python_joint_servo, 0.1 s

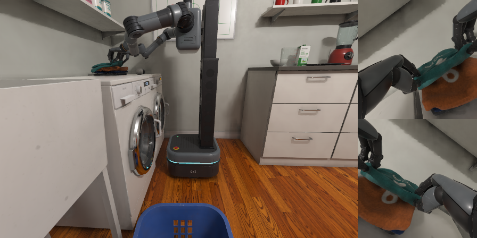R joints 81 80 -109 112 -9 -36 125, 655 -210 964, 46 12 -88, 88 1 47, 2, tips 16 41 122, 25 59 125, 6 61 125, -13 52 121. L joints 66 38 -80 99 4 -63 97, 660 -47 966, 46 -14 -88, -88 8 -47, 0, tips 16 -44 121, 25 -59 125, 6 -60 125, -13 -51 121. Torso joints 642. Base. Camera 55 1246 884, 5 -95 -31, -100 -5 -2
right.servo_j([1.414, 1.388, -1.906, 1.947, -0.164, -0.629, 2.177])
right.gripper.move(0.002)
right.move_thumb(0.016, 0.041, 0.122)
right.move_index(0.025, 0.059, 0.125)
right.move_middle(0.006, 0.061, 0.125)
right.move_ring(-0.013, 0.052, 0.121)
left.servo_j([1.145, 0.665, -1.397, 1.736, 0.062, -1.091, 1.695])
left.gripper.move(0.000)
left.move_thumb(0.016, -0.044, 0.121)
left.move_index(0.025, -0.059, 0.125)
left.move_middle(0.006, -0.060, 0.125)
left.move_ring(-0.013, -0.051, 0.121)
torso.move(0.642)
base.move(0.000, 0.000, 0.000)

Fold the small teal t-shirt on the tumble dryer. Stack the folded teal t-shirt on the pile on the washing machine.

right.servo_j([1.392, 1.400, -1.912, 1.986, -0.178, -0.656, 2.174])
right.gripper.move(0.000)
right.move_thumb(0.021, 0.072, 0.106)
right.move_index(0.023, 0.037, 0.115)
right.move_middle(0.006, 0.048, 0.119)
right.move_ring(-0.013, 0.053, 0.121)
left.servo_j([1.113, 0.671, -1.405, 1.771, 0.031, -1.113, 1.712])
left.move_thumb(0.022, -0.071, 0.106)
left.move_index(0.023, -0.037, 0.115)
left.move_middle(0.006, -0.047, 0.119)
